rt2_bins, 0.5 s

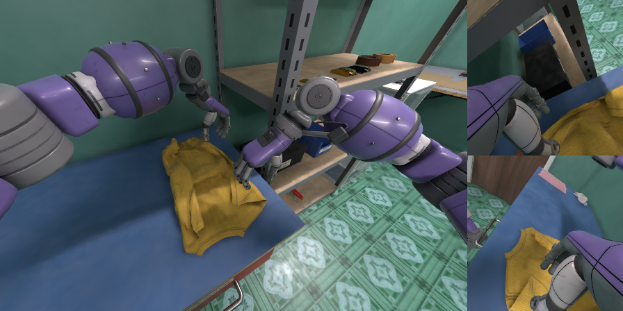R 433 -145 883, 0 0 -100, -5 100 0, 45, tips 15 17 124, 21 76 125, 4 77 126, -13 77 122. L 629 -67 902, -5 20 -98, -45 87 20, 44, tips 15 -17 125, 21 -77 125, 4 -77 126, -12 -77 122. Base. Head -14 41. Camera 200 -21 1192, 73 -19 -66, -25 -97 0

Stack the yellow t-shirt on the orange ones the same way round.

0 128 128 128 128 128 128 137 128 128 128 128 128 128 128 128 128 128 128 128 128 128 128 128 128 128 137 128 128 128 128 128 128 128 128 128 128 128 128 131 111 128 128 128
